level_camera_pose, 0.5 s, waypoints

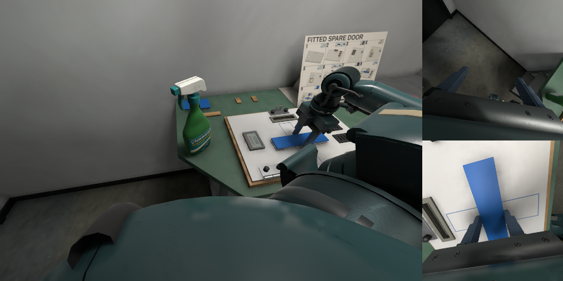R 327 382 340, 1 100 -1, 19 -1 -98, 49. L -448 110 81, -30 88 36, 78 1 63, 105. Base. Head -31 49. Camera 419, 0 76 65, 100 0 0
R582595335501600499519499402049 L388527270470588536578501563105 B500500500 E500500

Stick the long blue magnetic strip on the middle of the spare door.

R582598335501600499519499402036
